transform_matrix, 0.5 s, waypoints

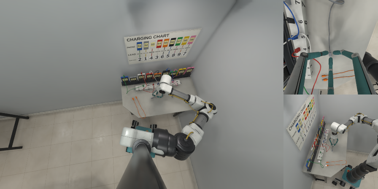R 437 -63 76, -5 11 -99, -99 11 6, 19, tips 0 -16 199, 14 8 199, -14 8 199. Base. Camera 38 3 1077, 35 8 -93, 20 -98 0
matrix: -0.116 -0.992 -0.048 0.437 -0.988 0.110 0.110 -0.063 -0.103 0.060 -0.993 0.076; gripper: 0.019; thumb: 0.000 -0.016 0.199; index: 0.014 0.008 0.199; middle: -0.014 0.008 0.199
base: 0.000 0.000 0.000

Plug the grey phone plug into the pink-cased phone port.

matrix: -0.058 -0.997 -0.049 0.425 -0.994 0.053 0.093 -0.028 -0.090 0.054 -0.994 0.059; index: 0.013 0.007 0.199
